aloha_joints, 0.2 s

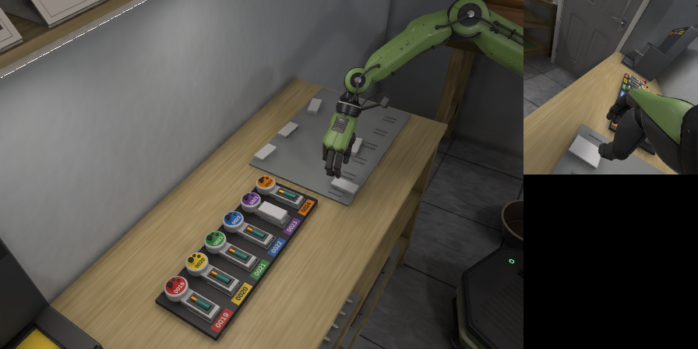R joints -41 127 74 38 111, 558 -457 101, 1 6 -100, 91 42 4, 46, tips 15 16 124, 24 77 125, 6 77 125, -10 40 66. Torso joints 499. Base. Camera 1152 191 918, -34 -63 -70, -85 52 -5
[-0.712, 2.213, 1.296, 0.658, 1.933, 0.48, 0.015, 0.016, 0.124, 0.024, 0.077, 0.125, 0.006, 0.077, 0.125, -0.010, 0.040, 0.066, 0.499, 0.000, 0.000, 0.000]

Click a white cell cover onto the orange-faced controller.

[-0.720, 2.193, 1.312, 0.644, 1.918, 0.48, 0.015, 0.017, 0.124, 0.024, 0.077, 0.125, 0.006, 0.078, 0.125, -0.010, 0.040, 0.066, 0.499, 0.000, 0.000, -0.001]
